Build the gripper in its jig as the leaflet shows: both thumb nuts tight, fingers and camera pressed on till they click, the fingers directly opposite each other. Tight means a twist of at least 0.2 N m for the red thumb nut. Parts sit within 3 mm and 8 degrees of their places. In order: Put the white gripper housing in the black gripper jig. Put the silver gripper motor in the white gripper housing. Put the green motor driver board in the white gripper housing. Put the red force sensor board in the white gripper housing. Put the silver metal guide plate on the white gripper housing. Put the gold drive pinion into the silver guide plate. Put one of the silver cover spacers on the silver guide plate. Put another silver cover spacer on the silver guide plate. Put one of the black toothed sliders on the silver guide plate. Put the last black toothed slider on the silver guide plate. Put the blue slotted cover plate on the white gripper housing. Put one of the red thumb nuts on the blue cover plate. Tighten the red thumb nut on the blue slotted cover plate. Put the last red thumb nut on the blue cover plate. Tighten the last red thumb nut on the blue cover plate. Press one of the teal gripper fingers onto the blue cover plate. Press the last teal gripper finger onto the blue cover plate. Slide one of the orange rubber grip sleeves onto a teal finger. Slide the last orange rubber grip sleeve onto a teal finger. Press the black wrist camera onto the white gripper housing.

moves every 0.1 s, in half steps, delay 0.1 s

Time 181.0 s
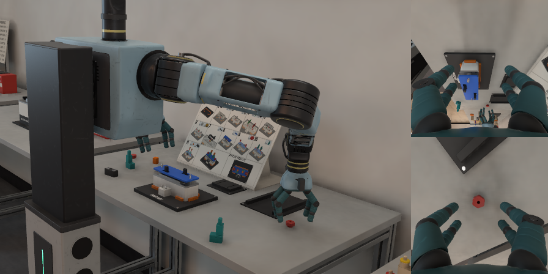C514 R570644585500600500599500514070t518457631i519543631m481543631r481457631e552553519 L464621674524594476573500569085t518551631i519449631m481449631r481551631e377549688

hold
R494504498500508500500t500512500i500488500m500488500r500512500
R492508497500514500500
R492520497500514500500t500511500i500489500m500489500
R494532498500512500500t500508499i500487498m500487498r500513498
R496536498t500502500i500497500m500498500r500502500
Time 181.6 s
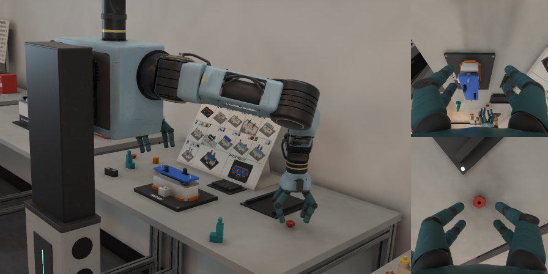C514 R569645585500600500600500508047t518468631i519532631m481532631r481468631e552554520 L464621674524594476573500569085t518551631i519449631m481449631r481551631e377549688

R498534498
R498524498r500497501
R498514498i500502500
hold
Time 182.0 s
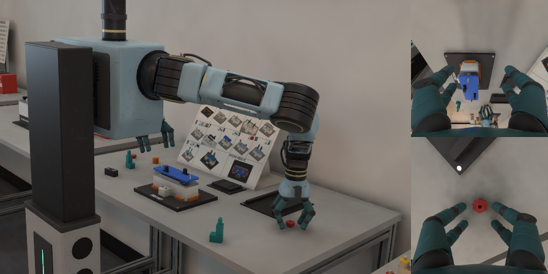C514 R569650585500600500600500506043t518470631i519530631m481530631r481470631e553556521 L464621674524594476573500569085t518551631i519449631m481449631r481551631e377549688

hold
hold
Rt500512500i500488500m500488500r500512500 L503512482
R500502498500502500500 L513524461
Rt500512500i500488500m500488500r500512500 L523542430
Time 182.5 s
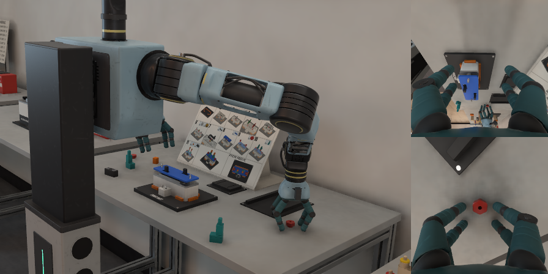C514 R569650585500600500600500506034t518475631i519526631m481526631r481474631e553556521 L464622673524594476573500569085t518551631i519449631m481449631r481551631e378549689

Rt500504499i500494498m500494498r500506498 L533556408
Rt500513495i500480492m500480492r500521492 L536574400
R500500500t500523488i500465481m500467481r500533481 L533584408
R498484500t500526486i500462477m500466479r500534478 L521586433
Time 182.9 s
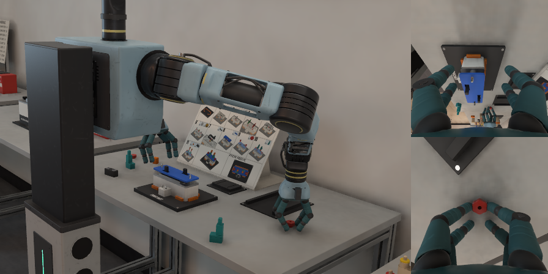C514 R569650585500600500600500505021t518482631i519519630m481515629r481485630e553556521 L469629662523594476573500569085t518551631i519449631m481449631r481551631e385552691

R494468504500496500500t500525488i500462478m500477486r500523485 L511576461
R478456528500480500500t500523490i500464480m500479488r500520488 L501554484
R455452559500458500500t500522490m500480488
R431454589500436500500t500521491i500466481m500481489r500519489
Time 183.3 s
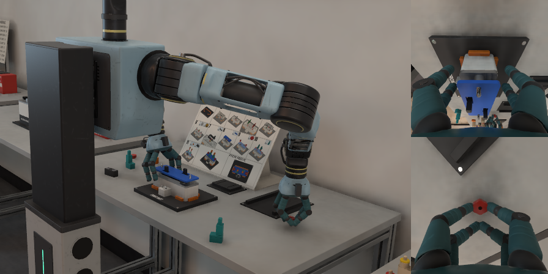C514 R567646587500600500600500510018t518484629i519519630m481505626r481495626e553554521 L472641654523594475573500569085t518551631i519449631m481449631r481551631e394559693

R412456608500420500500t500520491i500467482m500483489r500518489 L498506500
R397456615500412500500t500519492i500468483m500484490r500517490
R387456614500408500500i500469484m500484491r500516491e512492601
R380456607500406500500t501518493i500469485m500485492e508488607
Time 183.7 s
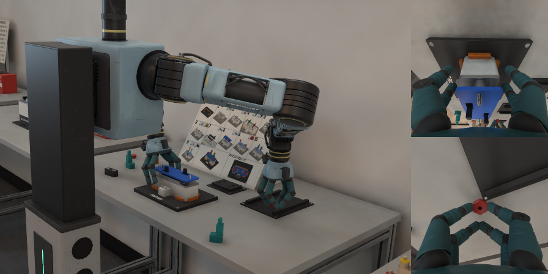C514 R556639600500600500590500543018t518484630i519519630m481505626r481495626e555554530 L472642654523594475573500569085t518551631i519449631m481449631r481551631e394559692

R372458599500406500500i500470485r500515491e502488610
R365458588500404502500m500486492r500515492e496486608
R359456582500404502500t500518493i500471486r500514492
R356456571500404502500t500517493i500472487m500487493r500513493
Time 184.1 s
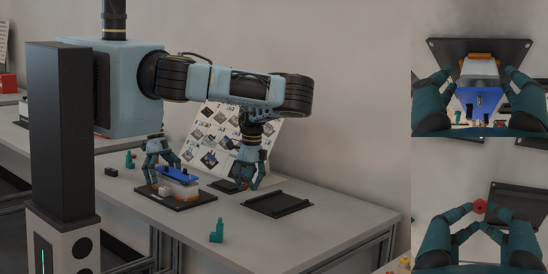C514 R537633616500600500558500582019t519483630i519518630m481505626r481495626e555553547 L472642654523594476573500569085t518551631i519449631m481449631r481551631e394559692

R351458563502406502500
R352458553502408500500t500516494i500473488m500488494
R356462543502412500500r500512494
R386484528500432500500
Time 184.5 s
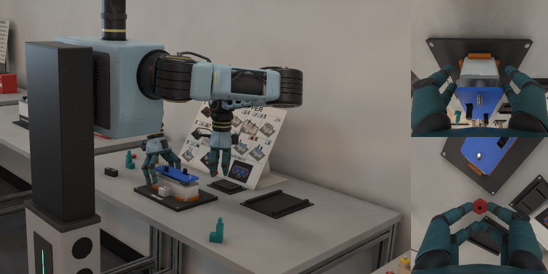C514 R514626627500600500510500599019t519483630i519519630m481505626r481495626e552551563 L472642654524594475573500569085t518551631i519449631m481449631r481551631e394559692

R423510516500454502500
R459520507500476502500i500474488m500489494r500511494
R482516501t499515494i500475488m500490494
Ri500476489m500490495r500510495
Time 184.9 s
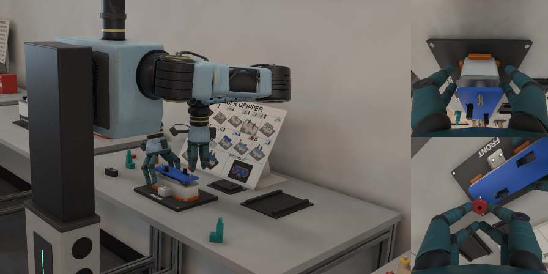C514 R499625631500600499478501598019t519483630i519518631m481505627r481494627e546551574 L471642654524594475573500569085t518551631i519449631m481449631r481551631e394559692

hold
Rt500515495
hold
hold
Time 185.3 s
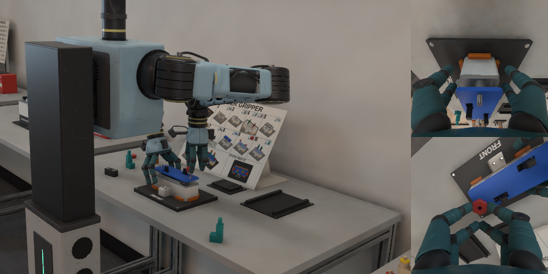C514 R499625631500600500477500597019t518483630i519518631m481506627r481494627e546551574 L472642654524594475573500569085t518551631i519449631m481449631r481551631e394559692

hold
R502502496t500514495i501477491m500492496r500509496
Rt500513495i501478491m500493496r500508496 L500500496
Ri501479491r500507496
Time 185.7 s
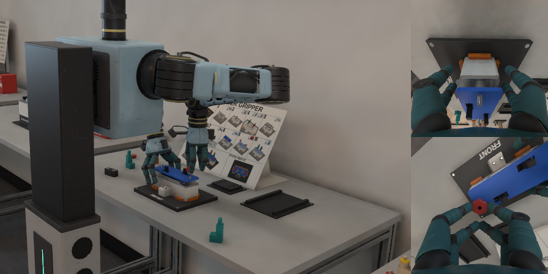C514 R499625631500600500478500597019t518483630i519519631m481506627r481494627e546551574 L472642654524594475573500569085t518551631i519449631m481449631r481551631e394559692

Rm500494497
Rt500512496i501480492r500506497
hold
L500502498
hold
R500502496
R500506496502500498500
R500510494
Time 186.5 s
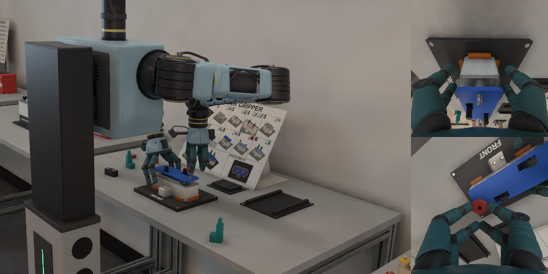C514 R499626630500600500478500597019t518483631i519519631m481506627r481494627e547552574 L472642654524594475573500569085t518551631i519449631m481449631r481551631e394559692

R500512496
R500512496
R500514498
R498514498
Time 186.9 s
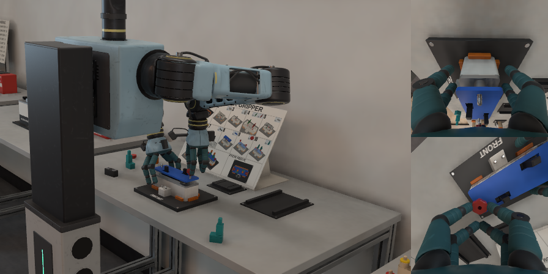C514 R499627630501600500478500597019t518483631i519519631m481506627r481494627e547552574 L472642654524594475573500569085t518551631i519449631m481449631r481551631e394559692

R498514496
R498516496
R500514496
R500512496
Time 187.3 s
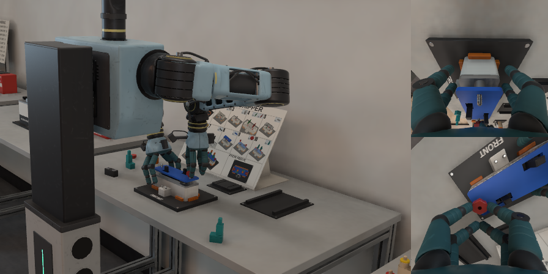C514 R499629630501600500478500597019t518483631i519519631m481506627r481494627e546553574 L472642654524594475573500569085t518551631i519449631m481449631r481551631e394559692

hold
hold
R500502498
hold
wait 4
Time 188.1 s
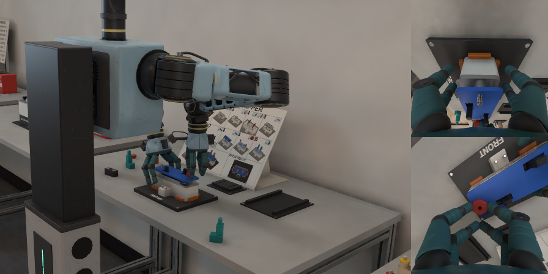C514 R499629630500600500478500597019t518483631i519519631m481506627r481494627e546553574 L472642654524594475573500569085t518551631i519449631m481449631r481551631e394559692

R502500494500524500500 Lt500493500i500507500m500507500r500494500
R501500490500554500500 Lt500489500i500512500m500512500r500489500
R499500482500594502500 Lt500489500i500512500m500512500r500489500
R498500478500624502500 Lt500489500i500512500m500512500r500489500
R494500475500644500500 Lt500489500i500511500m500511500r500489500
